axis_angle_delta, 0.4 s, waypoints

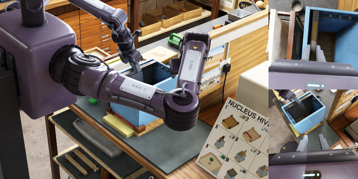R 531 -188 370, 32 56 -76, 87 -50 0, 35. L 602 140 230, 42 0 -91, 2 -100 1, 18. Base. Camera -483 -1093 1148, 56 64 -53, 76 -65 2

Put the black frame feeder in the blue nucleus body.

right position: 0.0 -0.1 0.0
left position: 0.1 -0.2 0.5; rotation: 0.13 0.99 -0.08 0.1; gripper: 3.3
base: 0.0 0.0 0.0
